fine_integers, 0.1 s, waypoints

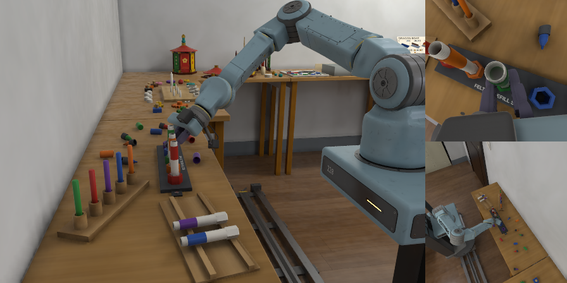R 544 -205 61, 67 41 -62, 53 -85 1, 17. Base. Camera 589 703 361, -15 -94 -30, -99 16 0
54421,-20456,6129,-25371,-7281,-12304,1667,0,0,0

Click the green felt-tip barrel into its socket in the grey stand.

54527,-20474,4937,-25398,-7196,-12157,0,1,40,0
